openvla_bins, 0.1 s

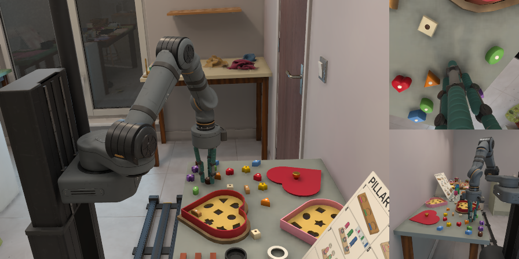R 50 176 1343, 6 92 38, -35 38 -86, 26. Base. Camera 696, -6 -92 -38

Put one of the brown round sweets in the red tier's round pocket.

128 128 128 128 128 128 41 128 128 128
